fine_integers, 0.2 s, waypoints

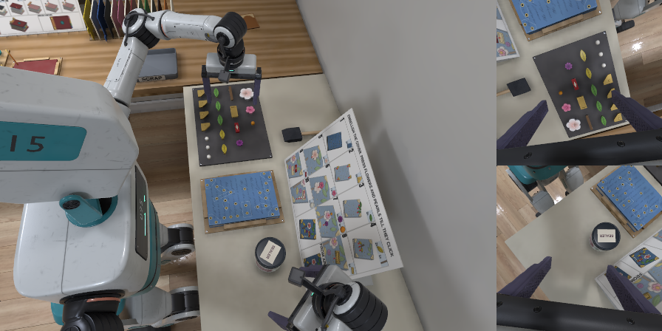R 453 -222 152, -21 24 -95, 75 66 0, 110. L 410 349 174, 2 8 -100, -98 20 0, 128. Base. Camera 319 -290 898, 12 48 -87, 98 -18 3
45317,-22171,15213,-11749,-25898,-1935,11000,41009,34947,17408,-19463,23793,810,12800,0,0,0

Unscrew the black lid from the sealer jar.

44574,-21783,14182,-13121,-22698,-3870,11000,40180,35610,17029,-21603,22700,60,12800,-1,-1,-2
